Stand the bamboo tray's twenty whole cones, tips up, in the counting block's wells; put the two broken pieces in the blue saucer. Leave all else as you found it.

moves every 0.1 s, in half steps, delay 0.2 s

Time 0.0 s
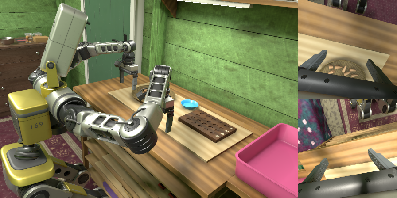C526 R516627449500600500436500577110e499594382 L479627546500600500436500577110e414589573

hold
R500496500 L500496500
R500484500e500484500 L500484500e500484500
R500468500e500468500 L500468500e500468500
R500454500e500456500 L500454500e500456500
R500446500e499452502 L500446500e501452498
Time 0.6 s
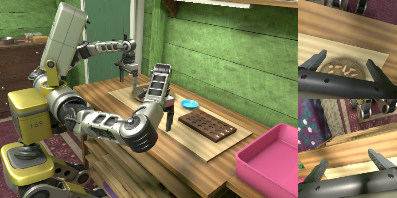C526 R516624449500600500436500577110e499591382 L479624546500600500436500577110e414586573

R500448500e499452502 L500448500e500452497
R500460500e500460500 L500460500e500460500
R500462500e500462500 L500462500e500462500
R500462500e500462500 L500462500e500462500
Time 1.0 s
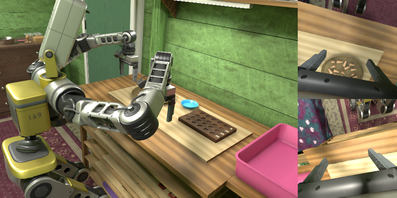C526 R516612448500600500436500577110e499581382 L479612546500600500436500577110e414576573

R500464500e500462500 L500464500e500462500
R500464500e500462500 L500464500e500462500
R500464500e500462500 L500464500e500462500
R500468500e501466498 L500468500e500466503
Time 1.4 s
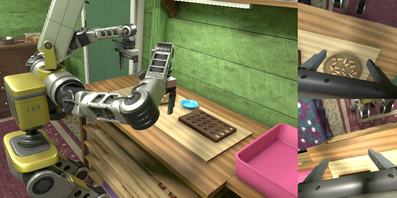C526 R516605449500600500436500577110e499573382 L479605546500600500436500577110e414568573

R500484500e501476498 L500482500e500476503
L500496500
R500500500
hold
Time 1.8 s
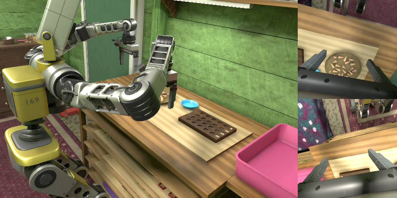C526 R516601449500600500436500577110e499568382 L479601546500600500436500577110e414563573

hold
hold
B500500497
B500500491
B500500482
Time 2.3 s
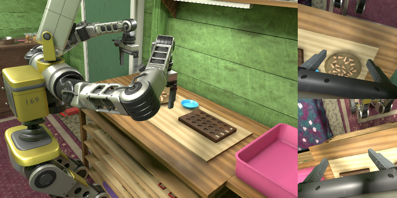C526 R516601448500600500436500577110e498568382 L479601546500600500436500577110e414563573

B500500473
R500500497 L501500498 B500500465
B500500458
B500500450
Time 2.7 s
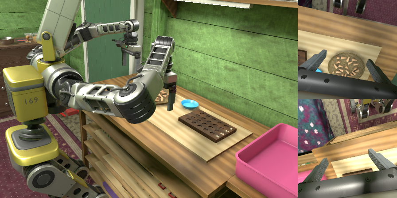C526 R515601441500600500441500581110e492568375 L484601541500600500441500581110e422563572

B500500443
L501500498 B500500437
B500500432
B500500427
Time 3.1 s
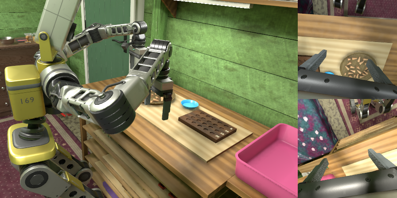C526 R510601424500600500454500589110e476568361 L495601527500600500454500589110e440563567

R498500499 B500500423
B500500419
B500500417
B500500416
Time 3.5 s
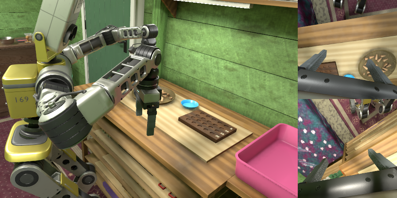C526 R498601400500600500475500597110e451569346 L506601505500600500475500597110e462563555

B500500416
B500500416
L498500499 B500500417
B500500420
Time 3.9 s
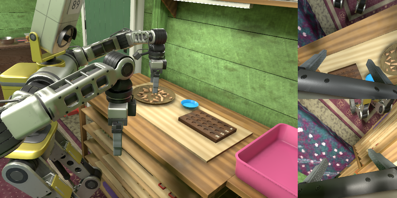C526 R479601378500600500500500600110e420569337 L513601477500600500499500600110e482563537

B500500423
B500500427
B500500432
B500500437
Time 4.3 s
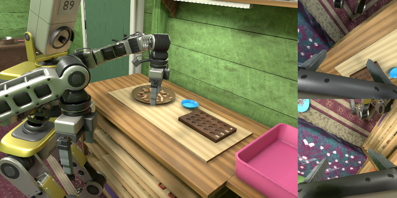C526 R457601362500600500523500597110e390569336 L512601450500600500523500597110e496563516

B500500443
L502500501 B500500450
B500500458
R503500500 B500500466
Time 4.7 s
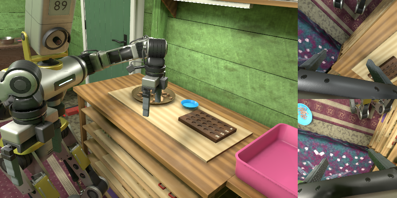C526 R435601353500600500542500591110e368569340 L507601428500600500542500591110e504563499

B500500474
L500500503 B500500482
R502500501 B500500491
B505500498
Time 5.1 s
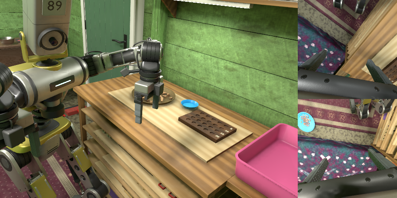C526 R427601350500600500549500587110e358568343 L504601420500600500549500587110e506563490

B518500500
B534500500
L505502497 B546500500
B550500500
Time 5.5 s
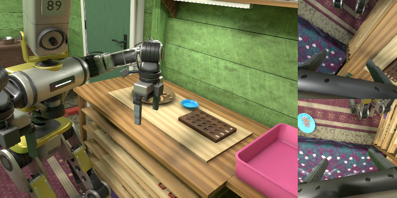C526 R432601347500600500550500587110e364568340 L509601416500600500549500587110e513563486

B546500500
B534500500
B516500500
B503500508
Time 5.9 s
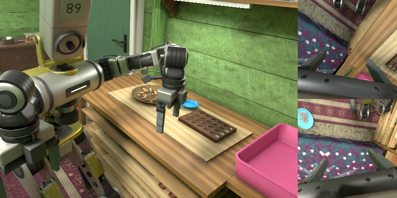C526 R448601338500600500550500587110e380568330 L526601407500600500549500587110e529563477

B498500523
R502498501 L500500503 B498500541
B499500555
B500500563
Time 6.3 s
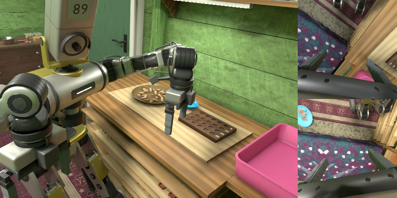C526 R454601338500600500546500589110e389568328 L529601411500600500546500589110e528563483

R502500501 L500500503 B501500563
B501500555
R500500500 L500500500 B500500541
B500500523
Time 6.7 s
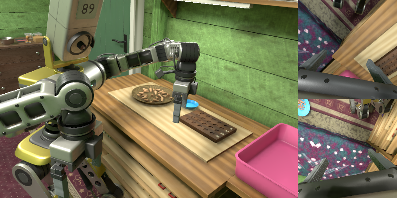C526 R477601347500600500527500596110e412568323 L535601433500600500527500596110e521563502

R497500497 L498498496
hold
R498500499
hold
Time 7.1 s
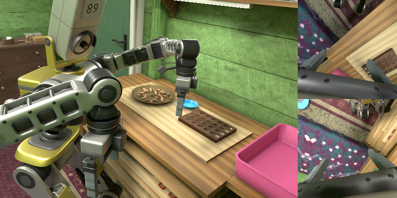C526 R480601349500600500523500597110e417568323 L536601438500600500523500597110e518563505

hold
hold
hold
L503500503500498500500
L508500509499492502500
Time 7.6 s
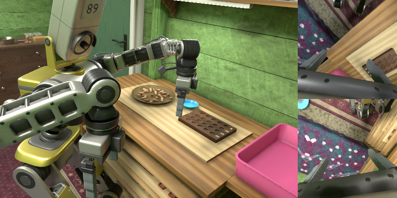C526 R480601349500600500523500597110e416568323 L536601437500600500523500597110e518563505

L514500517496484502500
L520502528493478502500
L527504539493470502500e501518541
L535504551492460503500e500522548
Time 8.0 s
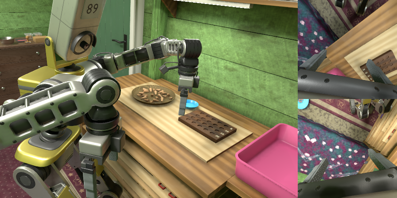C526 R480601349500600500523500597110e416568323 L538601441499600497513503599110e519564509

L538506563492454506500e496524560
L542508574491446508500e493526563
L543510585489440506500e487530573
L542514598489434506500e480532581
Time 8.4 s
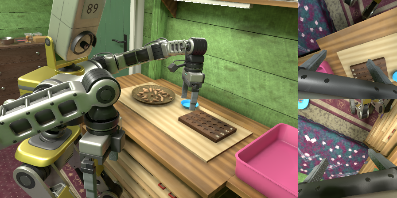C526 R480601349500600500523500597110e416568323 L547603456497599489474510596110e518569521

L540518609491428508500e473532583
L535522621491424511500e465536586
L530524630492420512500e453534587
L522526639492416512500e444530586
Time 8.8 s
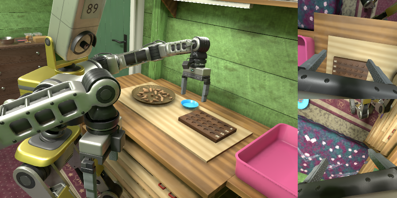C526 R480601349500600500523500597110e416568323 L555606477499598481433513573110e512576539

L511526645492412512500e434530585
L500526649495412512500e428532580
L489526652495412512500
L479526652498412511500
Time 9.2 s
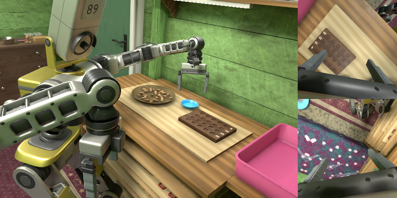C526 R480601349500600500523500597110e416568323 L558612507504597476402508517110e499583557

L468520650499414510500
L457518643499416510500
L450514637501418508500
L444510629502422507500
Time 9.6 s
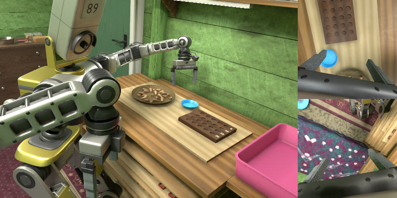C526 R480601349500600500523500597110e416568323 L551616539511597479411500455110e480586570

L439506619502428507500
L436500606502434504500
L440498593503440503500e427492511
L442496582505446504500e434488506
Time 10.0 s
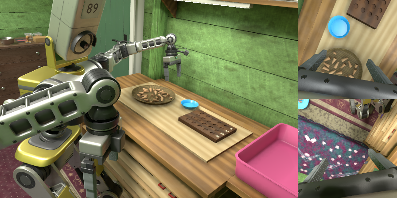C526 R480601349500600500523500597110e416568323 L539618565516598487447497415110e462587576

L446494567505454504500
L453494554503462503500
L463494542503470500500
L474496530503480500500
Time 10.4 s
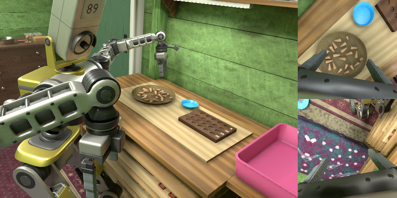C526 R480601349500600500523500597110e416568323 L526617581517598496483499401110e450584577

L484496518502488501500
hold
L499500502
hold
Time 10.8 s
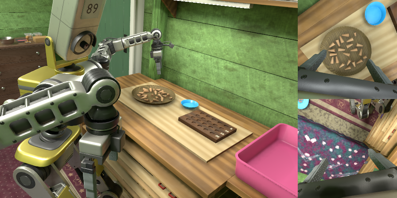C526 R480601349500600500523500597110e416568323 L524616584517599498491500400110e446584577

hold
L500508500497490500460
L498516499492476501460
L498526496485458502460
L498534493480440504460
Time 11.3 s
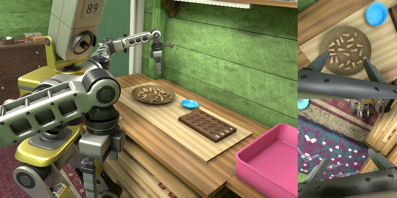C526 R480601349500600500523500597110e416568323 L523618584517598496503496400056e445584577

L497538492476430506472
L495538490474424509500
L495538490474422512500
L498536490475422513500
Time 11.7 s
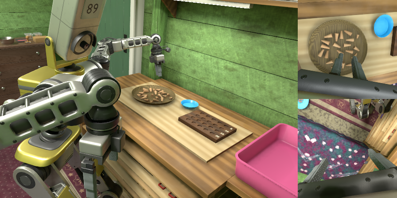C526 R480601349500600500523500597110e416568323 L523626582516598487552481417024e444583577

L498534490477424514500e497504500
L495534490476424516500
L498534490474424517500
L497536492476424521500
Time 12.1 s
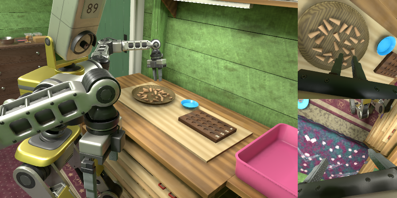C526 R480601349500600500523500597110e416568323 L522634580514597478590478462024e443583577

L496538489477426523500
L496540489477428523500
L495542490480438520500e504508501
L496542489484452518500e503508500
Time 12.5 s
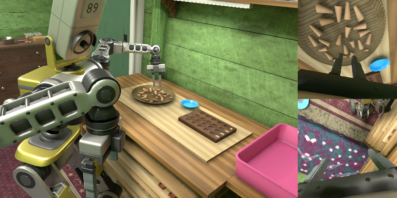C526 R480601349500600500523500597110e416568323 L521642578513594469598492517024e445582577

L501538487491472511500
L501530490
L501516493
L500506497
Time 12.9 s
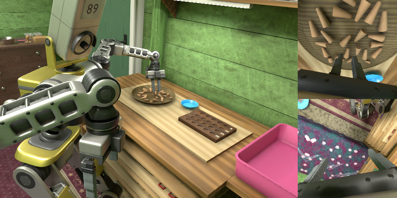C526 R480601349500600500523500597110e416568323 L521649576513593466594500534024e446583577

hold
hold
L501514496
L502526491500498500500
L503532487
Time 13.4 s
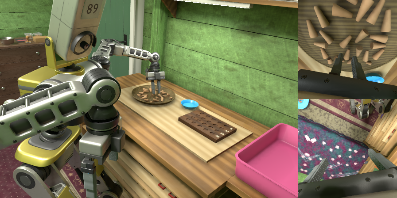C526 R480601349500600500523500597110e416568323 L521650576513593466594500534024e446583577

L504528490
L502518494
L501510498
hold
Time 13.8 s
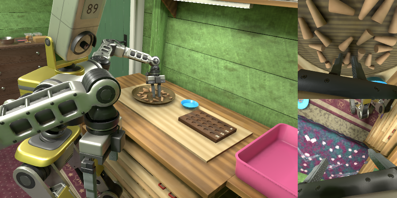C526 R480601349500600500523500597110e416568323 L522656573513593466594500535024e448584577

L500502500
L500502500500500500486
hold
hold
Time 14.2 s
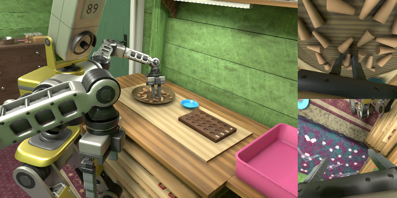C526 R480601349500600500523500597110e416568323 L522657573513593466594500535020e448584577

hold
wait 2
L501484498
L504466495501504498500
L523452480499518489500
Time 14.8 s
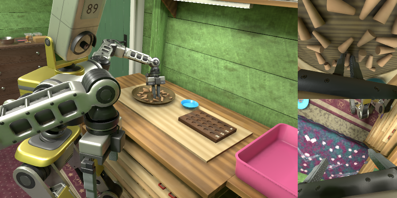C526 R480601349500600500523500597110e416568323 L522656573513593466594500535015e447583577

L543448460497534476500
L568460440497552463500
L583476426500562455500
L588488420502566449500
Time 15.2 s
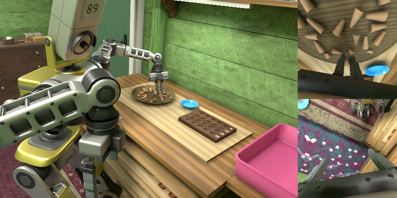C526 R480601349500600500523500597110e416568323 L533645563520590461598480506015e449584577

L584492425502566446500
L580496429505564443500
L576496431509560441500
L575496433511558438500
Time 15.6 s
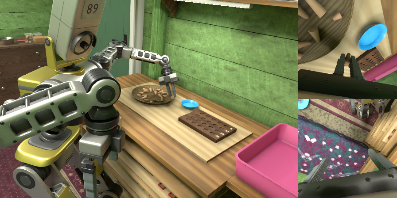C526 R480601349500600500523500597110e416568323 L548644549531581451580449467015e460587576

L573496434513556437500
L572498436516552437500
L570498439517548438500
L567496442519544439500
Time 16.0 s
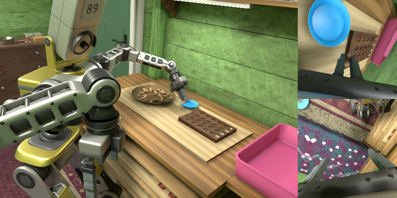C526 R480601349500600500523500597110e416568323 L564643535543569442530428437015e470589574

L566496443521540439500
L565496440521538439500e551510478
L567494442523536440500
L568494440524532439500
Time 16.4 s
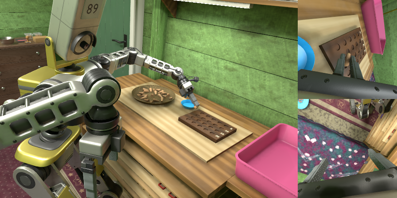C526 R480601349500600500523500597110e416568323 L578643522553556436478437426015e481592570

L570496439525530437500
L575494433527528436500
L579492428528524437500
L575498433523518446500
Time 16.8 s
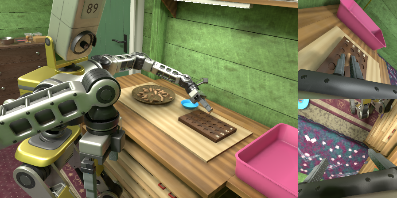C526 R480601349500600500523500597110e416568323 L593641508560542432438470427015e493599562

L564502442517514459500
L544510459510508477500
L527512475
L511510491
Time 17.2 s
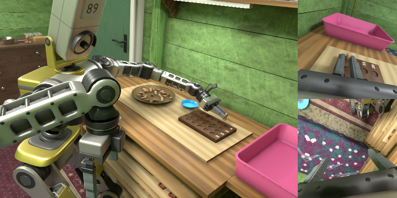C526 R480601349500600500523500597110e416568323 L607642496564532430426500433015e503607549

L503504497
hold
hold
L497512503500498503490
L496522505
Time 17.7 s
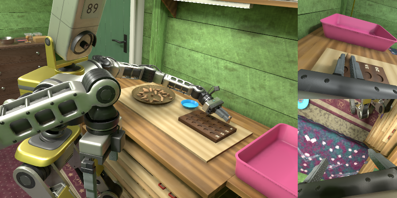C526 R480601349500600500523500597110e416568323 L608643494564532430426500432015e504608547

L497526503
L500520500
L500516500
L500514500
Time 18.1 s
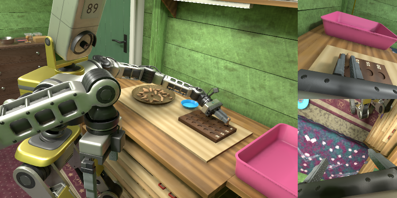C526 R480601349500600500523500597110e416568323 L608647495564533431427500432014e504611547

L500510500
L500504500500500500511
hold
hold
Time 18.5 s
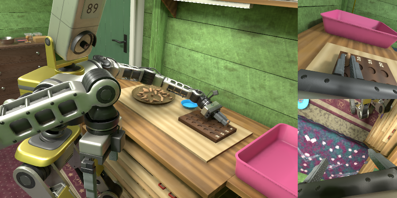C526 R480601349500600500523500597110e416568323 L608650495564533431427500432014e504612546

hold
hold
hold
L489492512
L474484527503500500500
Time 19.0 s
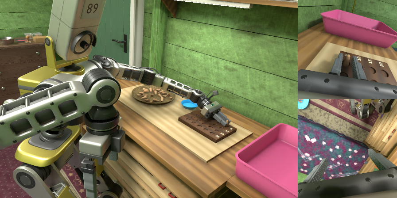C526 R480601349500600500523500597110e416568323 L608650495564533431427500432025e504612546

L447476552517502502500
L424474566531502504500
L417480571543502506500
L419492565549504508500
